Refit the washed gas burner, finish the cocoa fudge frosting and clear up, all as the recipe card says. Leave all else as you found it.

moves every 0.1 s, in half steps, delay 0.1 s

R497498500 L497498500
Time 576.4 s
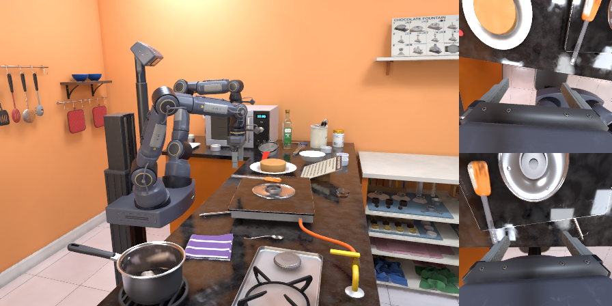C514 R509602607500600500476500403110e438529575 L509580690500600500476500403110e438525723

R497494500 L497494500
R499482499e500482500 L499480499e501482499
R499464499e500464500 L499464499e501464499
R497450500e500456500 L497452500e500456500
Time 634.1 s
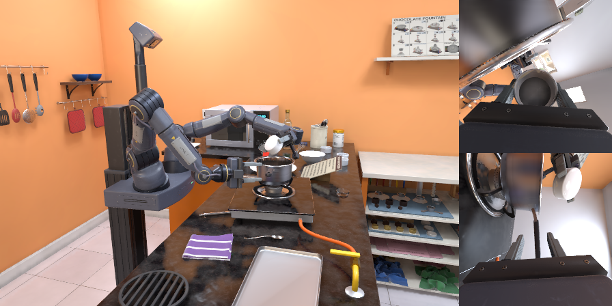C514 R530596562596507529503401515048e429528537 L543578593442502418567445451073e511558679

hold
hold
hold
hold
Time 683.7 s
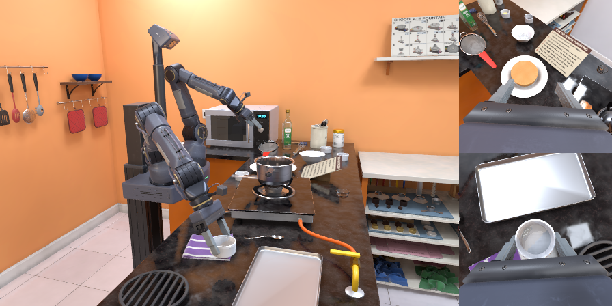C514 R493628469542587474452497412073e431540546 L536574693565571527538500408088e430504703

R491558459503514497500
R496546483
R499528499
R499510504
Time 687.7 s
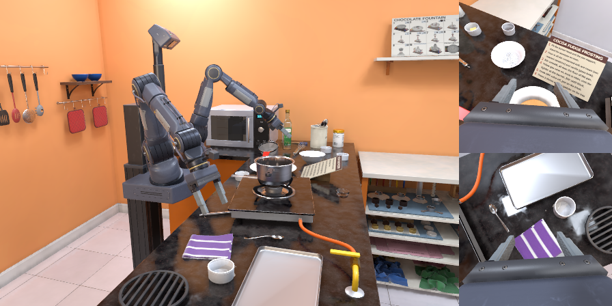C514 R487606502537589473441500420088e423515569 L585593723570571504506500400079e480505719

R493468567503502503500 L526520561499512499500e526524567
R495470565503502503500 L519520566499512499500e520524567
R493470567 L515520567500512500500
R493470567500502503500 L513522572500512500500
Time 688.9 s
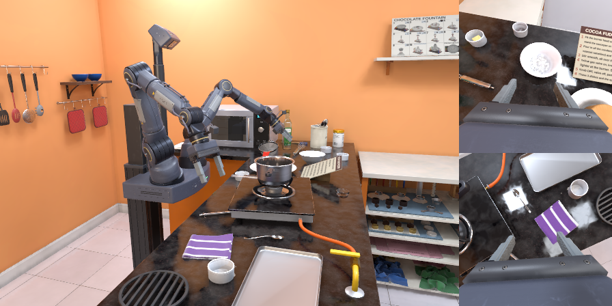C514 R485593531533591473438499422088e411505590 L598609771569571484478500402079e492527760

L499502510
hold
hold
hold
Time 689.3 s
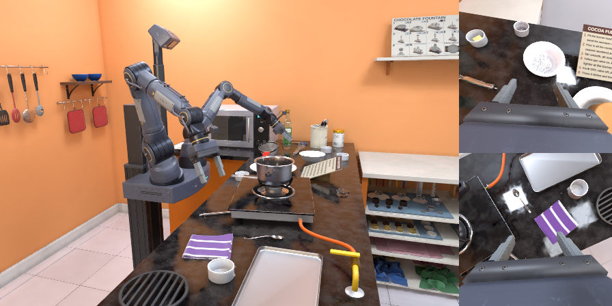C514 R485593531533591473438500422088e411505590 L598609773568571483477500403079e493530762

hold
hold
R496502496 L497496497
hold
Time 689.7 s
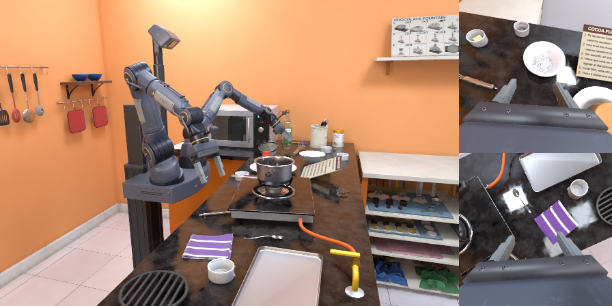C514 R485593531533591473438499422088e411505590 L598609773568571483477500403079e493529762

L497498497
hold
hold
hold
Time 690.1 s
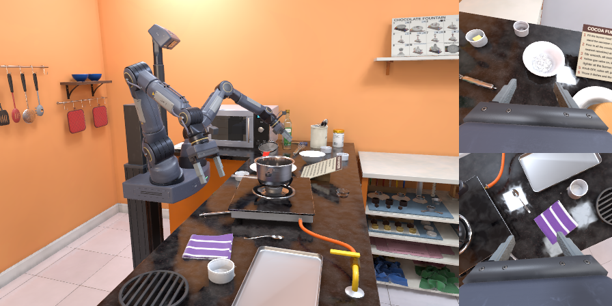C514 R485594531533591473438499422088e411505590 L598609773568571484477500403079e493529762

B499500492
B496499478
B492499461
B489498449
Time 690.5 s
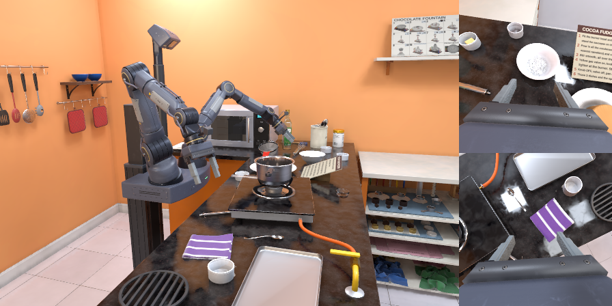C514 R478594529532591472435499424088e408505590 L602610766568571480473499404079e495529760

B488498437
B487498433
B487498430
B487498434
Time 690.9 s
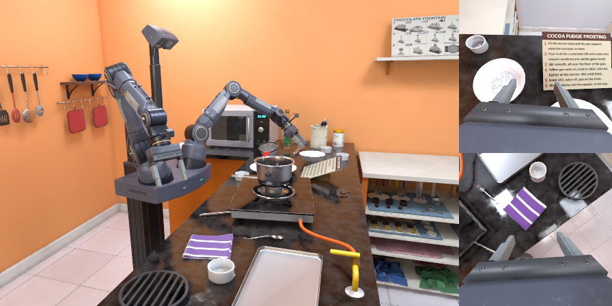C514 R446594522526591467422499438088e390505595 L611609732563571468456500410079e504529747

B489499442
B491499453
B494499469
B497499485
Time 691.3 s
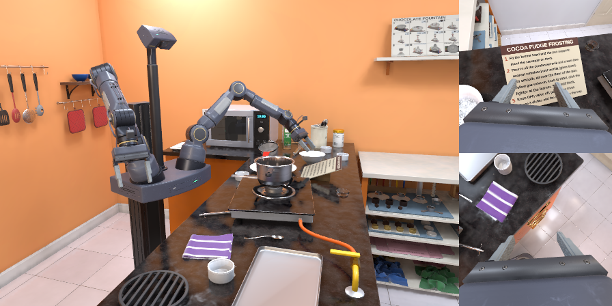C514 R418594521521591463413500451088e373505603 L614609702557571459442500418079e512529733

B499499489
B499499479
B497499462
B496498448
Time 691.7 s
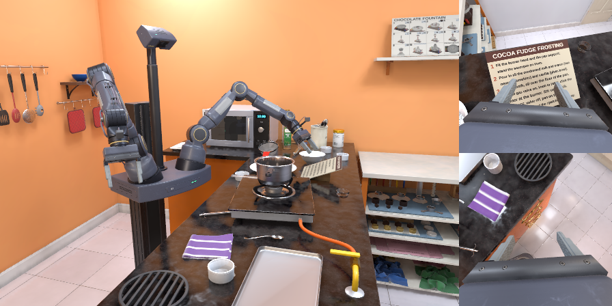C514 R409594521518591462410499456088e368505605 L615610691555571456438500422079e514529728

B496497438
B495497431
B495497431
B495497433
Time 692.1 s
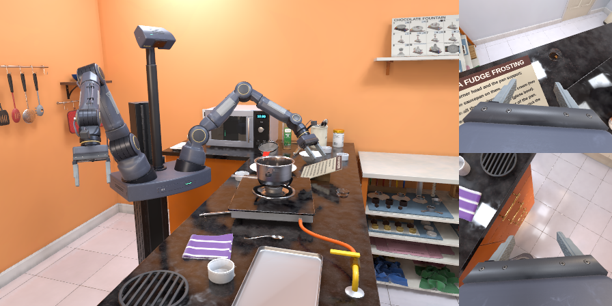C514 R379594524511591459404500473088e355505614 L612609654546571447424500435079e520529710

B496498441
B497498453
B498499470
B499499487
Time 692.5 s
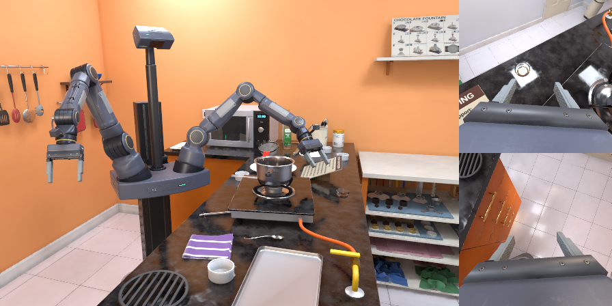C514 R353594532504591458401500489088e344505625 L605609623537571440415500448079e523529691

hold
hold
hold
hold
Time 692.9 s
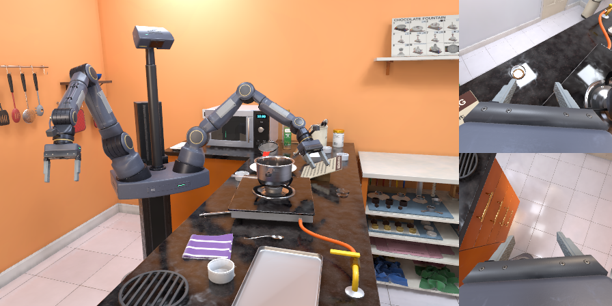C514 R352594533504591458401500490088e342505627 L604609620536571440414500449079e523529688

L508502500
L525508496
L548520489
L564528486500498500500
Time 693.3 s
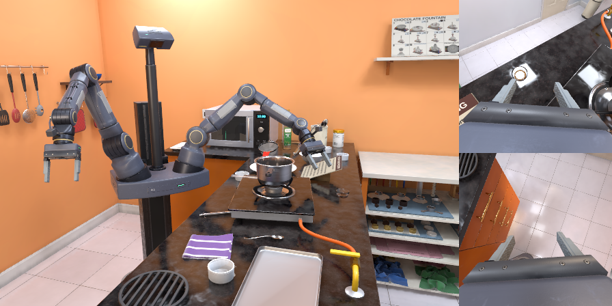C514 R352594533504591458401500490088e342505627 L608611620536571440414500449079e525531687

L576532485
L572530487499498499500
L553522492
L535512494
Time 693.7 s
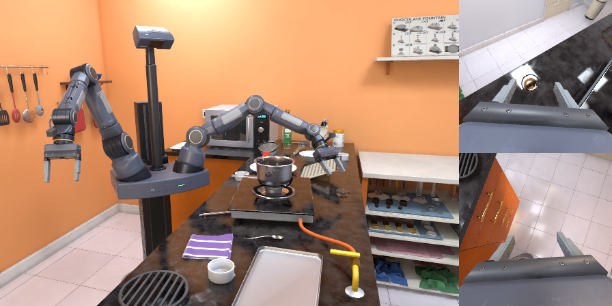C514 R352594533504591458401499490088e342505627 L623618616536571440415499448079e534545681

L514502496
hold
hold
L499496501
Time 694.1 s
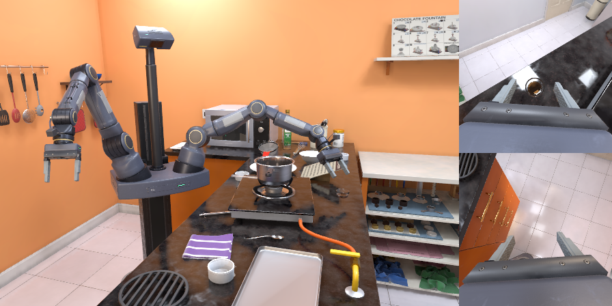C514 R352594533504591458401499490088e342505627 L626619615537571440415499448079e536551678

hold
hold
hold
L499512499
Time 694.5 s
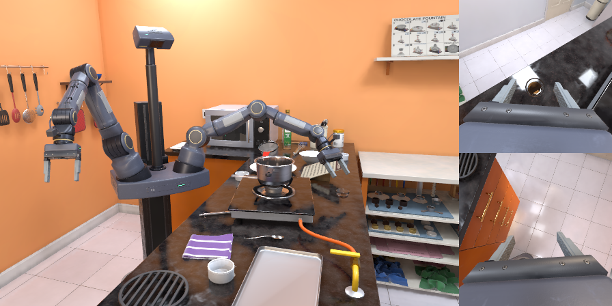C514 R352594533504591458401499490088e342505627 L627619616537571440415500448079e536551678

L501528493
L504552487501498499500
L506564481
L505562483
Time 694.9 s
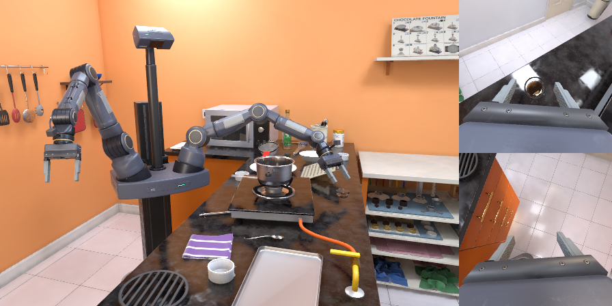C514 R352594533504591458401499490088e342505627 L627627613537571440415500447079e538555677

L506552487
L504538490
L503526494
L500512497
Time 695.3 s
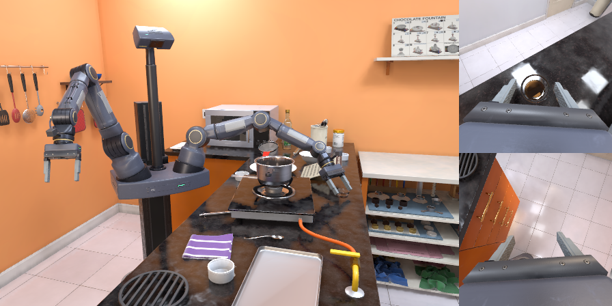C514 R352594533504591458401499490088e342505627 L629638610537571440415500447079e540564674

hold
hold
hold
L499498501500500500495
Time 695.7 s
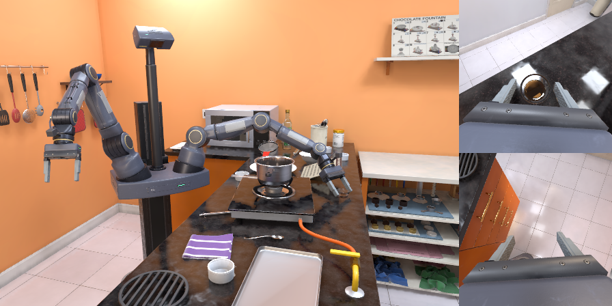C514 R352594533504591458401499490088e342505627 L629639610538571440415500447079e541566673

hold
hold
hold
L497496500499500499495
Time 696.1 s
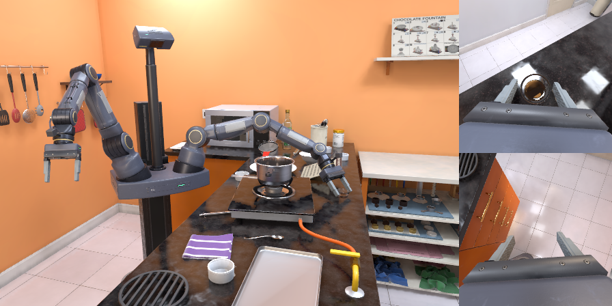C514 R352594533504591458401499490088e342505627 L629639610538571440415500447074e541566673

hold
L499496501500500500495
hold
L499498501500500500495
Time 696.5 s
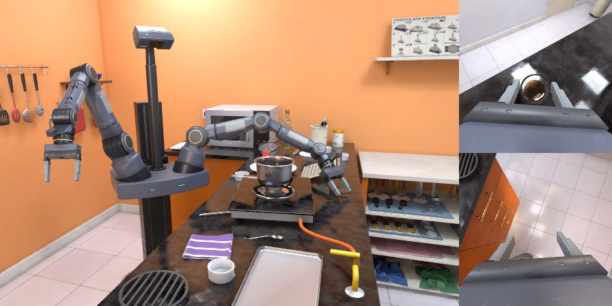C514 R352594533504591458401499490088e342505627 L629639610538571440415500447064e541566673

hold
L496498502500500500495
hold
L499498501500500500495
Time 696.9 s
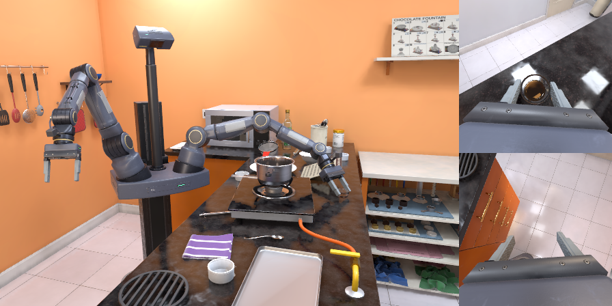C514 R352594533504591458401499490088e342505627 L629639610538571440415500447059e541566673

hold
L499490501
L497476500
L494454500
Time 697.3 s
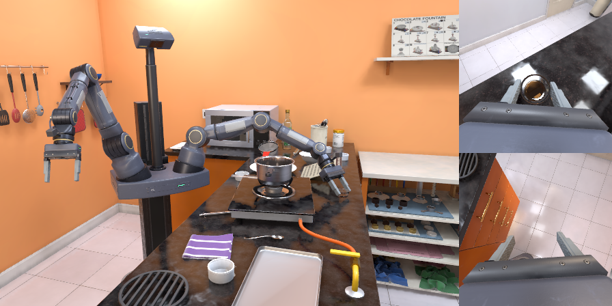C514 R352594533504591458401499490088e342505627 L629638610538571440415500447059e541565673

L489436498499498499500
L473424494499492499500
L453422490499488501500
L439422487499484501500
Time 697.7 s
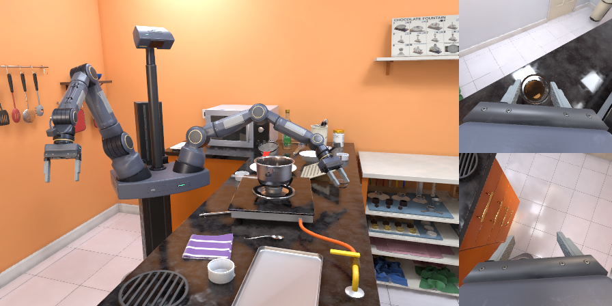C514 R352594533504591458401499490088e342505627 L625625609540570441417500444059e538555674

L431426486500482500500
L429426486501482501500
L427426485501482501500
L426426484500480500500
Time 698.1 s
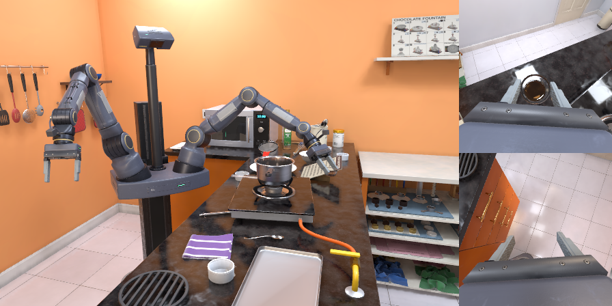C514 R352594533504591458401499490088e342505627 L611609606547570447425500433059e526534673

L427428485500480500500
L424428485500482500500
L424432485501482501500
L423442487501480501500
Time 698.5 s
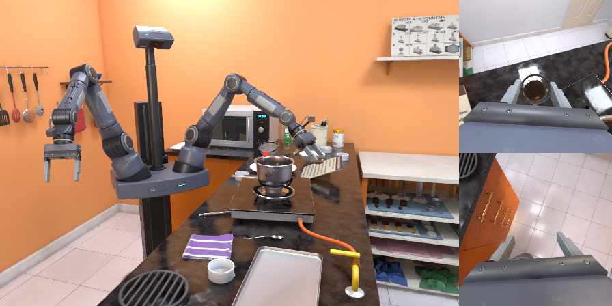C514 R351594533504591458401499490088e342505627 L595594603554570454436500424059e508517668

L420450484500480500500e417460481
L414456482500480500500e422466491
L413464480500480500500e426472492
L408474479500480500500e421478483
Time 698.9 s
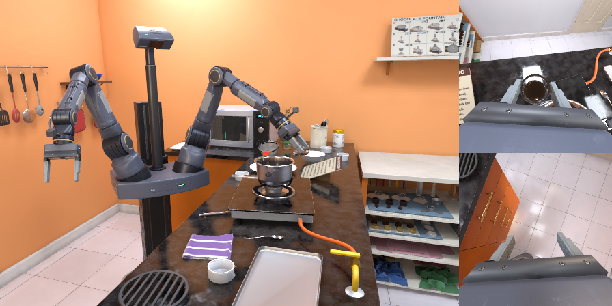C514 R351594533504591458401499490088e342505627 L578584599560571462447499415059e490508665

L406484479501480499500e415482472
L401490478501480499500e408488465
L400492479500480500500e403494464
L401494481500480500500e405502468
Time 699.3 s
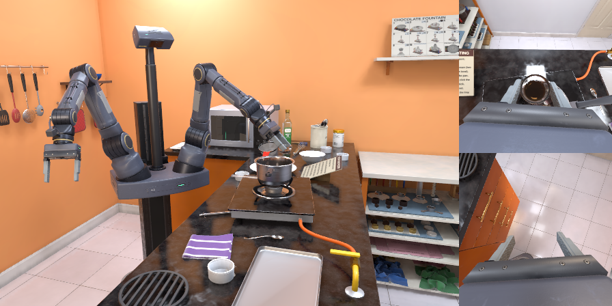C514 R351594533504591458401499490088e342505627 L558581595565570472460500408059e472504661

L403496479500482500500e411506473
L416498483500484500500
L443498489500488500500
L470500494
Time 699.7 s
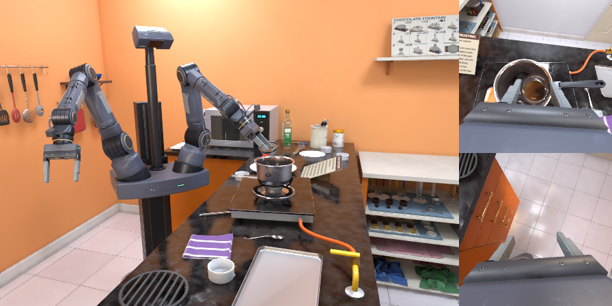C514 R351594533504591458401500490088e342505627 L539581591568570480472500404059e453505655

L487500499
hold
hold
hold
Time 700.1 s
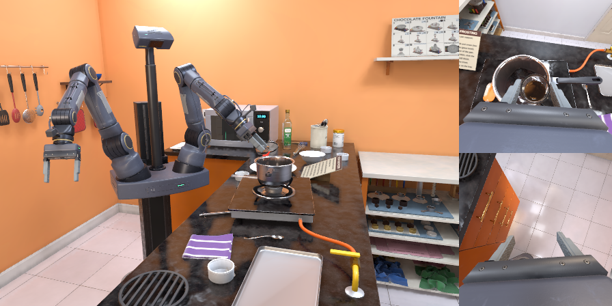C514 R351594533504591458401500490088e342505627 L536581590569570481474500404059e450505655

hold
hold
hold
L503500503
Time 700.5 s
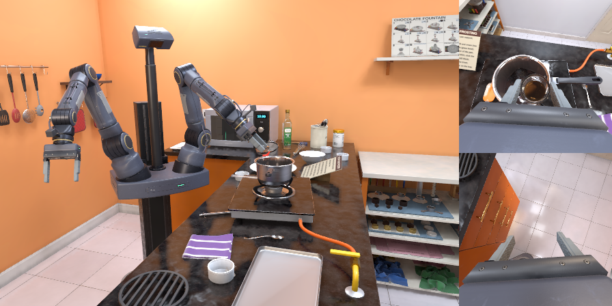C514 R351594533504591458401500490088e342505627 L536581590569570481474500404059e450505655

hold
hold
hold
L500498503
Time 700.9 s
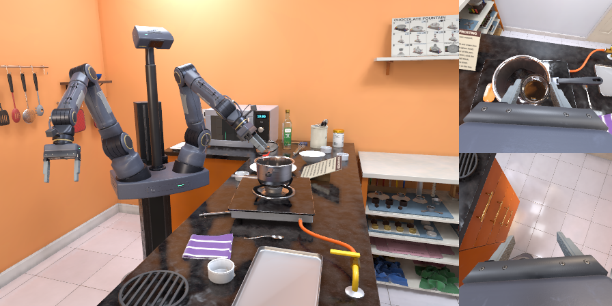C514 R351594533504591458401500490088e342505627 L537581590569570481474500404059e450505654

hold
hold
hold
L500500503497500506500
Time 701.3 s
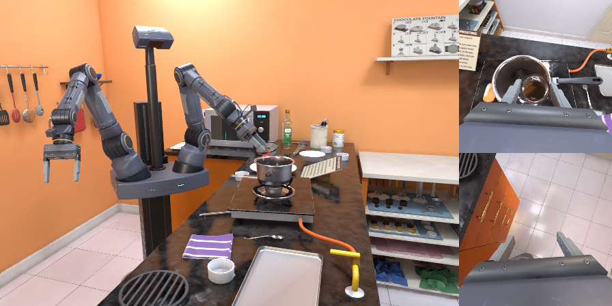C514 R351594533504591458401500490088e342505627 L537581590569570481474500404059e450505655

L500502503494500513500
L500508503488500522500
L500510503486500528500
L500510503483500533500
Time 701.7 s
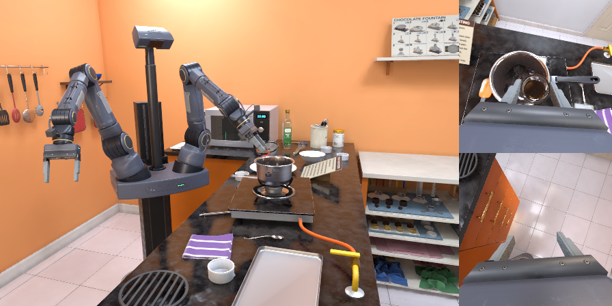C514 R351594533504591458401500490088e342505627 L536582590560577477474491404059e456504658

L502508504483500533500
L502504504483500533500
L501502501483500533500
L500500503482500535500
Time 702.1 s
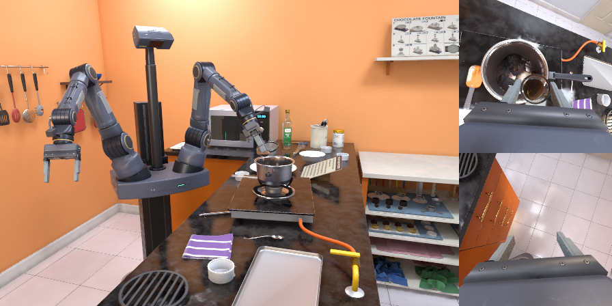C514 R351594533504591458401500490088e342505627 L537584590540586467479474406059e471502668

L502498504483500533500
L502496504483500533500
L503496503483500533500
L503496503483500533500
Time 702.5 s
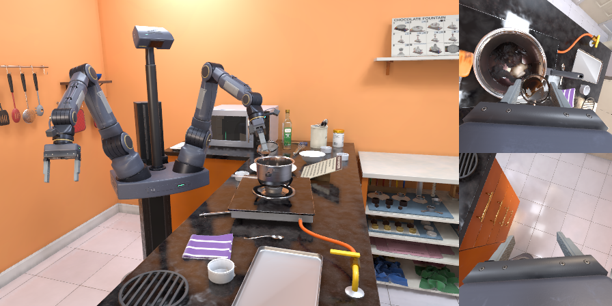C514 R351594533504591458401500490088e342505627 L537584591518588457487458410059e481503673

L504496504482500532500
L503498506483500531500
L503498506484500529500
L504498504484500529500
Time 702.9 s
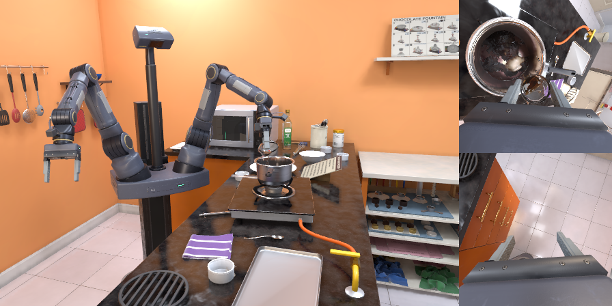C514 R351594533504591458401500490088e342505627 L538584591498584446499446416059e486505674

L504498504486500528500
L503500506486500528500
L504500504487500526500
L504500504487500526504
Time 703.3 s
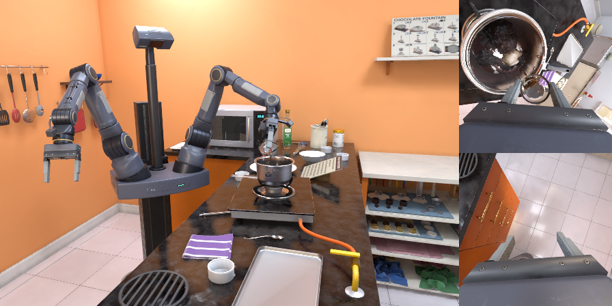C514 R351594533504591458401500490088e342505627 L539584592482576438510438422059e491507671

L504498504486500528500
L503498506484500526500
L506498505484500526500
L506500505486500528500
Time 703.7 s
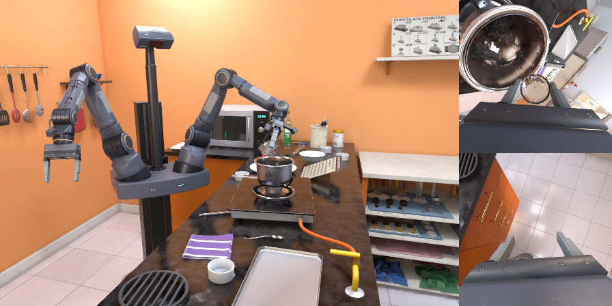C514 R351594533504591458401500490088e342505627 L540584592468564430523434429058e497511668

L506500505487500526500
L506498505486500528500
L503498506486500528500
L506498505486500528500
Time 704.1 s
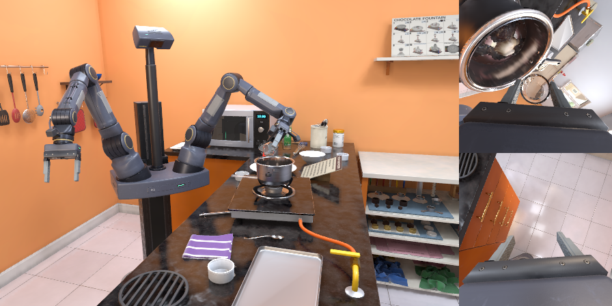C514 R351594533504591458401500490088e342505627 L542584593456549425537433435058e504515664

L506496505486500528500
L506496505487500526500
L506494505487500526500
L506494505484500526500
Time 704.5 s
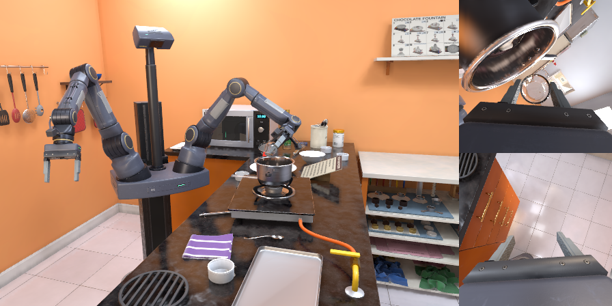C514 R352594533504591458401500490088e342505627 L543583594448532421550436442058e511521662

L506496505484500526500e528530487
L504496504490500520500
L502496504492500515500
hold
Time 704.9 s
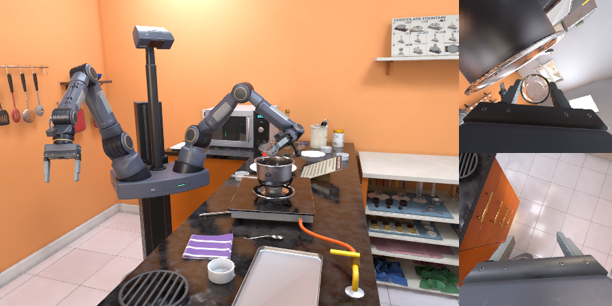C514 R352594533504591458401500490088e342505627 L545583594444515419560440447058e517527660

L500498503
L499498501500500500500
hold
hold
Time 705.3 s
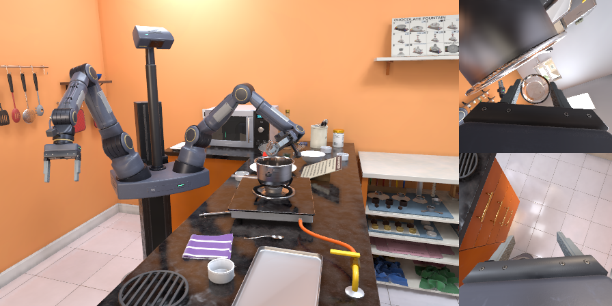C514 R352594533504591458401500490088e342505627 L545582594444513418562441448058e518528660

hold
hold
hold
hold
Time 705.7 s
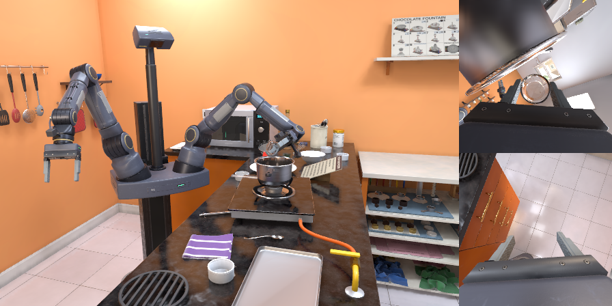C514 R352594533504591458401500490088e342505627 L545582594444513418562441448058e518528660

hold
hold
hold
hold
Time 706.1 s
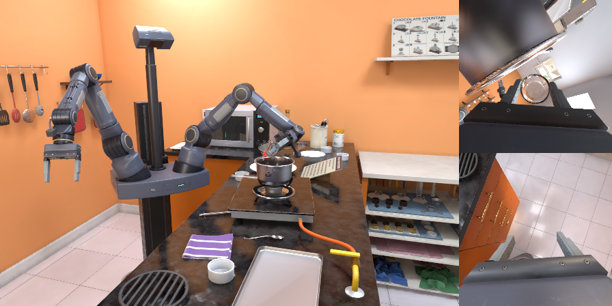C514 R352594533504591458401500490088e342505627 L545582594444513418562441448058e518528660

L497498500
hold
hold
hold
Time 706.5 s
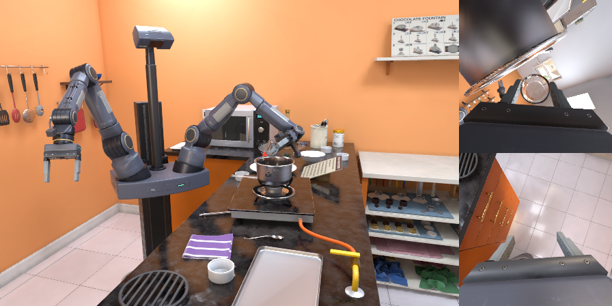C514 R352594533504591458401500490088e342505627 L545582594444513418562441448058e517528660

L496500502504500496500
L494500500508500488500
L490500499512500478500
L489502498514500470500
